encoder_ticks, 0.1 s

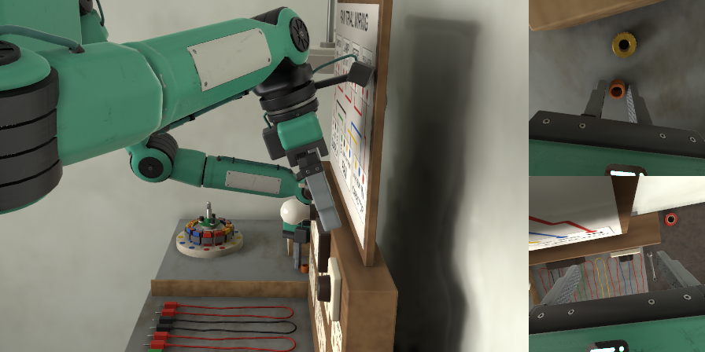R joints 70 54 -73 118 -118 86 -118, 573 -247 409, 35 0 -94, 0 -100 0, 110. L joints 21 15 -7 61 17 -81 65, 595 371 18, 0 0 -100, 92 -40 0, 31. Torso joints 896. Base. Camera 502 -928 653, -1 96 -30, 100 1 1
2840,2665,1215,3396,701,3024,703,110,2291,2223,1972,2737,2241,1126,2783,31,896,0,0,2048

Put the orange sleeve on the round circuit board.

2840,2665,1215,3396,701,3024,703,110,2292,2222,1972,2735,2240,1126,2783,11,896,0,0,2048
